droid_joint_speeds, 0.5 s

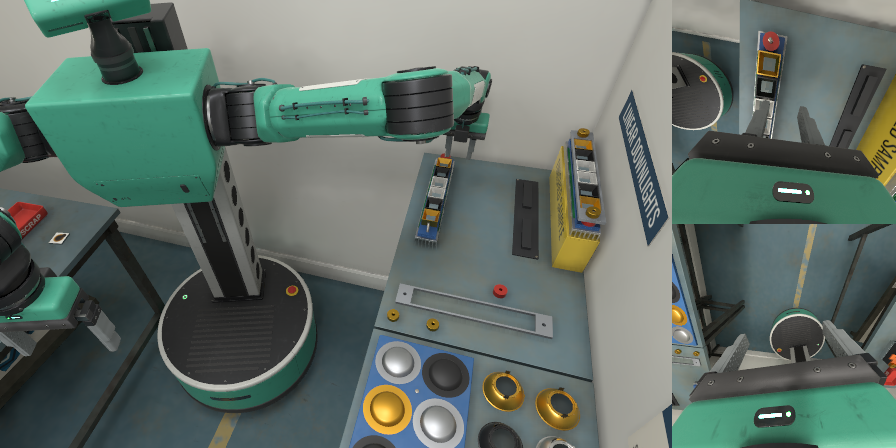R joints 109 11 -90 82 -72 96 -108, 577 39 1114, 0 0 -100, 0 -100 0, 110. L joints 121 46 85 109 -106 -59 8, -22 739 934, -12 5 -99, 35 94 0, 42. Torso joints 584. Base. Camera 880 430 1633, -69 -2 -72, 3 100 -6

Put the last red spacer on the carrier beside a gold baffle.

[0.00, 0.00, 0.00, 0.00, 0.00, 0.00, 0.00, 0.00, -0.11, -0.35, 0.27, -0.09, -0.09, -0.09, 0.53, 0.62, 0.000, 0.000, 0.000, 0.000]
